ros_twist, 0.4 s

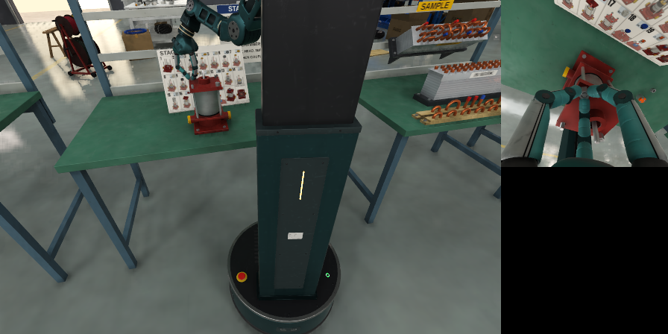R 418 381 991, 0 -4 -100, 17 -98 4, 12, tips 0 -14 152, 12 7 152, -12 7 153. Base. Camera -659 124 1328, 79 2 -62, 0 -100 -3

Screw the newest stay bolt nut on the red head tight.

twist: {linear: {x: 0.003, y: 0.001, z: 0.000}, angular: {x: 0.02, y: 0.00, z: -1.55}}
gripper: {position: 0.000}
thumb: {thumb_x: 0.000, thumb_y: 0.000, thumb_z: 0.000}
index: {index_x: 0.000, index_y: 0.000, index_z: 0.000}
middle: {middle_x: 0.000, middle_y: 0.000, middle_z: 0.000}
cmd_vel: {linear: {x: 0.000, y: 0.000}, angular: {z: 0.000}}
